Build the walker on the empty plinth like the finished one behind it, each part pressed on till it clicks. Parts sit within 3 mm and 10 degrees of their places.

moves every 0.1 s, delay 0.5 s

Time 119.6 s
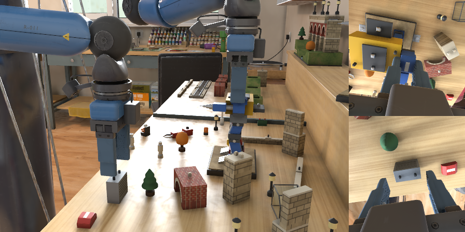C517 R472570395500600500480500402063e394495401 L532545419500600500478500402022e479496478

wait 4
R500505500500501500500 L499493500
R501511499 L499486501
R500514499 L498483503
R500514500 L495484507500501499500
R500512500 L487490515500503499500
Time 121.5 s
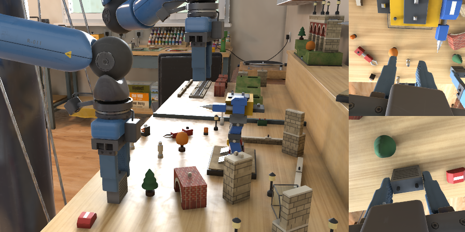C517 R472579395500600500479500402047e397496401 L512538444502600498461499408034e459503500

L465539540501508500500
L468536537500508500500
L473532532500507500500
L481523523500505500500
L488513514
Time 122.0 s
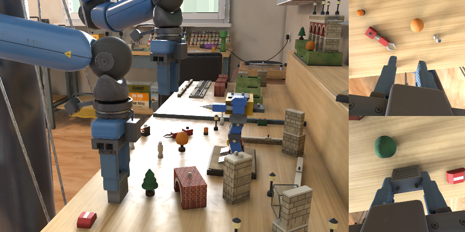C517 R473579395500600500479500402047e396496401 L492555467500600500447500415034e436499523

L494505506500501500500
hold
L500500500
hold
hold
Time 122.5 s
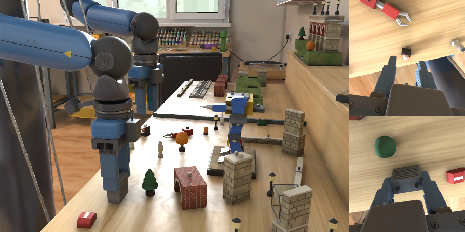C517 R473579395500600500479500402047e396496401 L479569482500600500438500422034e422491534

hold
hold
L501500499
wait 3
R500495500
R500489500
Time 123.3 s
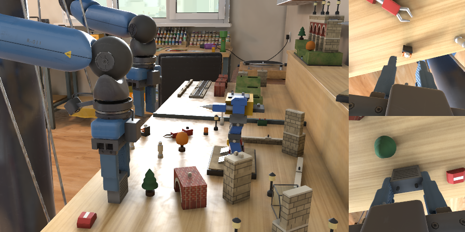C517 R473579395500600500479500402047e396496401 L479570482500600500438500422034e422491534

R500480500
R500471500
R500463501
R503457502
R511455505500500499500
R520455508500500498500
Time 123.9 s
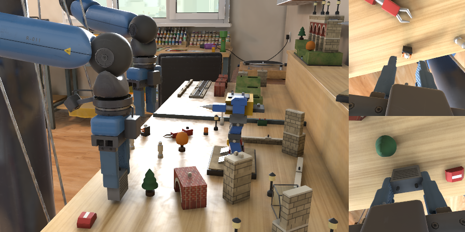C517 R473574395500600500479500402047e395495401 L479570482500600500438500422034e422491534

R530455513500500497500
R538457517501500496500
R543461520501500496500
R545465521501500496500
R545474521502500495500
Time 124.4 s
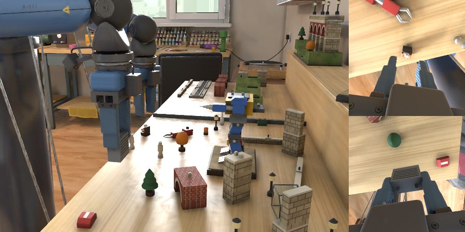C517 R477550397502600500479500402047e396496399 L479570482500600500438500422034e422491534

R544484521502500494500
R544493521
R543498521
R543499520501500501500
R543500520501500502500
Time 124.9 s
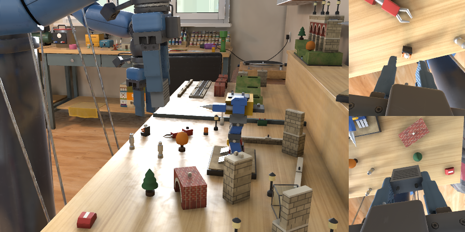C517 R498531406509600501480503402047e421503396 L479570482500600500438500422034e422491534

R543500521500500502500
R541500521499500503500
R538499519499500504500
R535501517500500504500
R527506513500500503500
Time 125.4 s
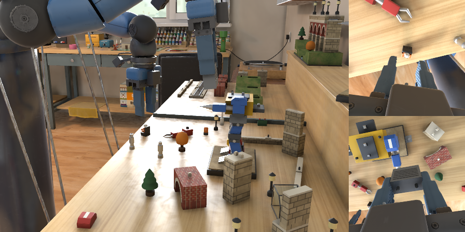C517 R525529419511599503479505402047e446502401 L479570482500600500438500422034e422491534

R517513508499500503500
R508519504499500503500
R502521501 L499499500
R499517500500500501500
R499511499
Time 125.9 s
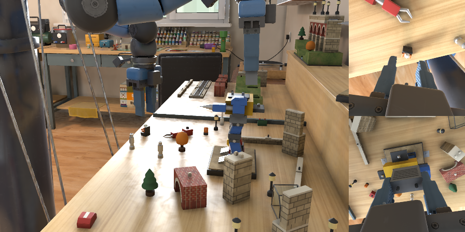C517 R544529428504600501479502402047e469496408 L479570482500600500438500422034e422491534

R500505499
hold
hold
hold
R498500500
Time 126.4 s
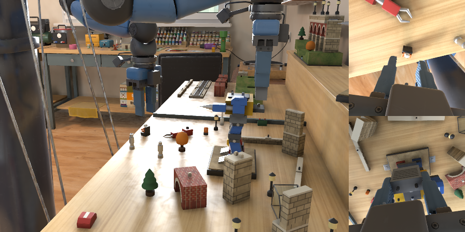C517 R547539430500600500479500402047e471495409 L479570482500600500438500422034e422491534

R497500500
R498501500
R500502500
R500503500
R500504500
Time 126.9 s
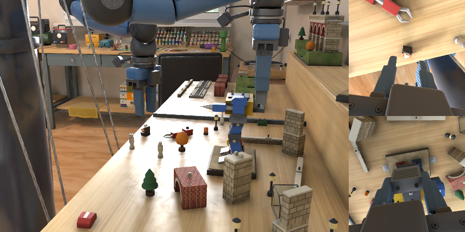C517 R547540430500600500479500402047e471495409 L479570482500600500438500422034e422491534

R500505500
R500506500
hold
hold
hold
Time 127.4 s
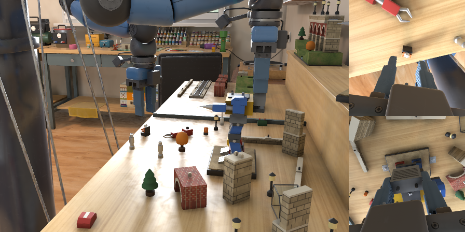C517 R546541430500600500479500402047e470495408 L479570482500600500438500422034e422491534

R499508500
R499511500
R499514500
R499515500
R499515500500500501500
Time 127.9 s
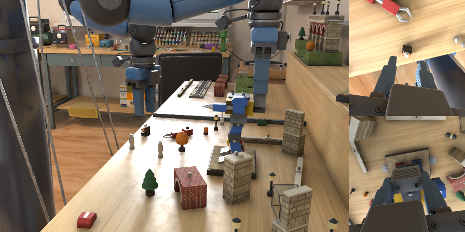C517 R546542430500600500479500402047e470495408 L479570482500600500438500422034e422491534

hold
hold
R499515500
R499514500
hold
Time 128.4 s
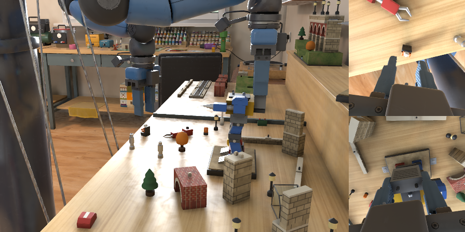C517 R546542430501600500479500402047e470495409 L479570482500600500438500422034e422491534

hold
hold
R499508500
R499502500
R499499500
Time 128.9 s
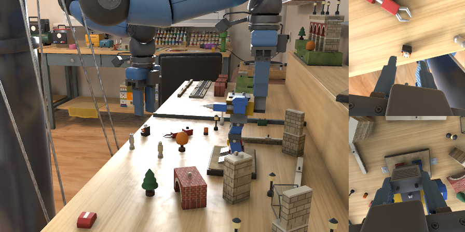C517 R546543430501600500479500402047e470495409 L479570482500600500438500422034e422491534

R500497500
hold
hold
R500497500500500500510
R501497500500500500508
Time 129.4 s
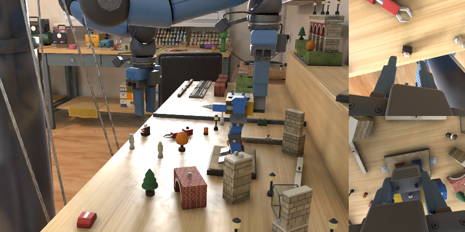C517 R546543430500600500479500402047e470495408 L479570482500600500438500422034e422491534

hold
R500498500
hold
hold
hold
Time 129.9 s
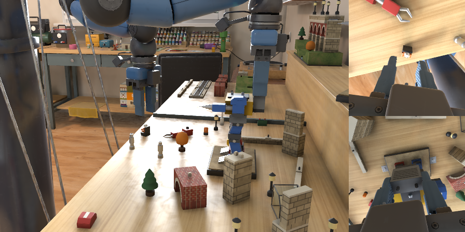C517 R547542430500600500479500402057e470495408 L479570482500600500438500422034e422491534

hold
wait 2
R499494500 L500497500
R499487500 L500493500
R498483499 L500492500
R494483498500500499500 L500493500
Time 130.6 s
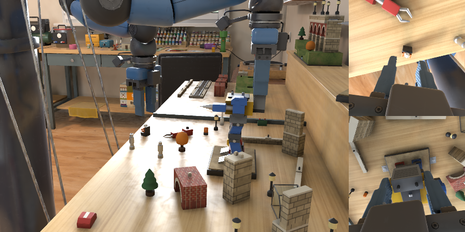C517 R546542430500600500479500402055e470495409 L479570482500600500438500422034e422491534

R485489496 L500495500
R474496493500500499472
R463500490
R456501487500500499500
R453502486501500499500
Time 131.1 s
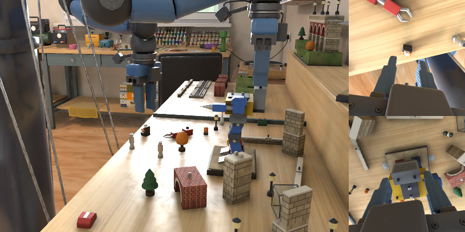C517 R545536429500600500479500402055e470495408 L479567482500600500438500422034e421491534

R452504486501500499500
R451511486500500500500
R451518486499500501500
R451527486499500502500
R453533487499500502500
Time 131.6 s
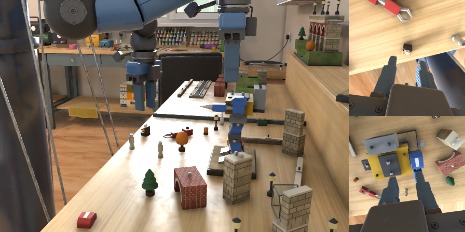C517 R525535424503600501479501402027e450502403 L479566482500600500438500422034e421491534

R457536488500500502500
R463536489
R473537492500500501500
R484536496
R493532498
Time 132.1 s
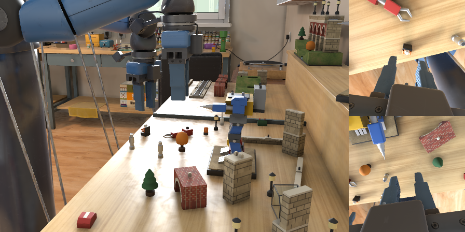C517 R498547416501600500479500402027e421503395 L479566482500600500438500422034e421491534

R499528499
R501519500
R500511500
R500505500
hold
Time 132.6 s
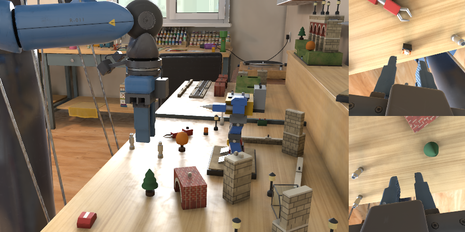C517 R485566413500600500479500402027e408500391 L479566482500600500438500422034e421491534

hold
L500506500
L499513500
L499521500
L500527499
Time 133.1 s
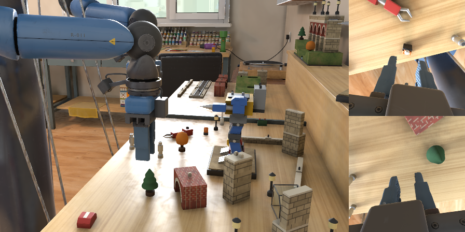C517 R485573412500600500479500402027e409500391 L479566482500600500438500422034e421491534

L500530500
L500529500
L500521500
L500511500
L500504500
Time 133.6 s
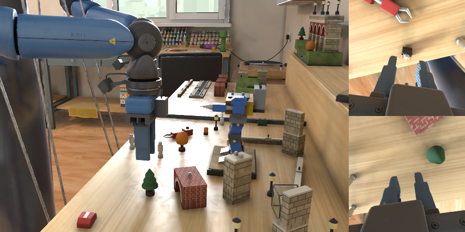C517 R485573413500600500479500402027e409500391 L479575482500600500438500422034e423492533

hold
hold
L500500500500501500466
hold
hold
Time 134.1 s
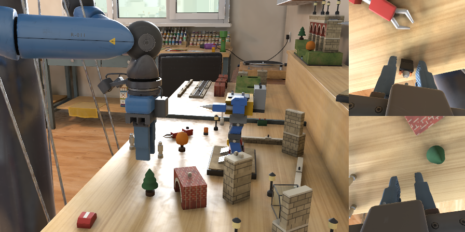C517 R485573413500600500479500402027e409500391 L479585482500600500438500422034e425494531

hold
hold
hold
hold
hold
L500495500
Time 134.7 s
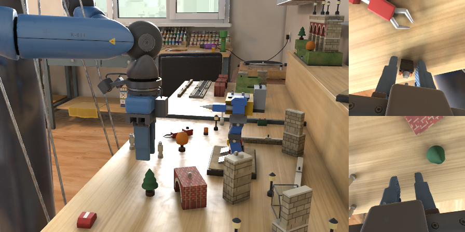C517 R485573413500600500479500402027e409500391 L479585482500600500437500422020e425494531

L500490500
L500482500
L500473500
L500465499
L502460498501499500500
L508458494501498500500
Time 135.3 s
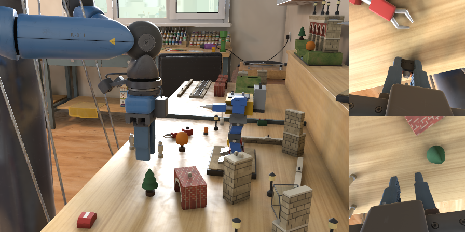C517 R485573413500600500479500402027e409500391 L479582482500600500437500422019e425493532

L514458488500497500500
R500500500 L522457481500495500500
L529457476500493500500
L533461472500493500500
L535466470500493500500
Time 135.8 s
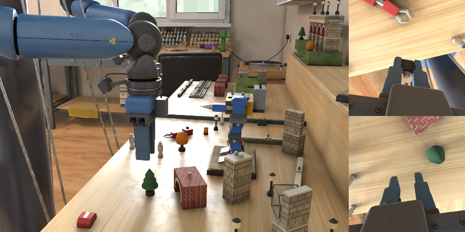C517 R485573413500600500479500402027e409500391 L481563481500600500438500422019e423492534

L535474470499492499500
L535483470499492499500
L535491470499492499500
L535497471498492499500
L535500471499492499500
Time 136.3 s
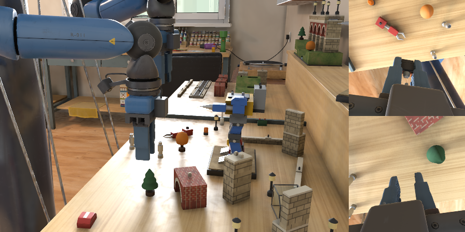C517 R485573413500600500479500402027e409500391 L496541467501600500448500415019e438500520

L535500470500492499500
L535499470500492500500
L534499471500493501500
L531500473500493501500
L528500476501493501500
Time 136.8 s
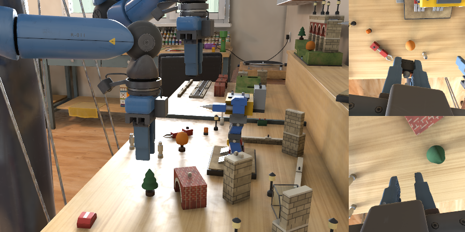C517 R485573413500600500479500402027e409500391 L516537451502600498462499408019e457503502

L522503482501495501500
L515506487500497500500
L508508493
L503507498500499500500
L500504500
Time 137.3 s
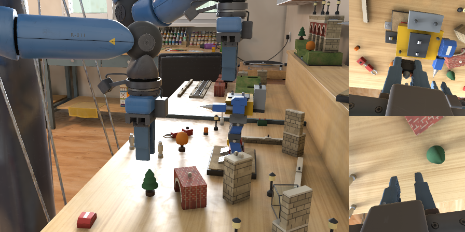C517 R485573413500600500479500402027e409500391 L534537435500600500476500403019e475499486

hold
hold
L499501500
L499502500
L500504500
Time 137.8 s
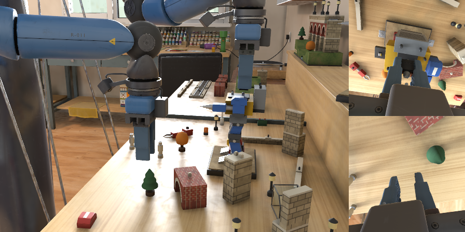C517 R485573413500600500479500402027e409500391 L538540431500600500479500402019e479498483

L500506500
L500506500
L499505500
L500503500
hold
hold
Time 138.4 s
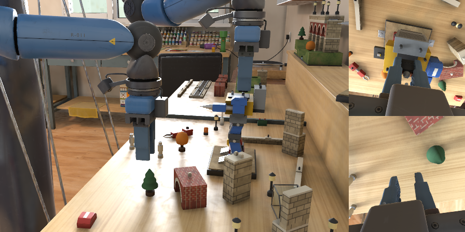C517 R485573413500600500479500402027e409500391 L538542431500600500479500402019e479498483

L500505500
L500508500
L499510500
L499512500500500500500
L499513500
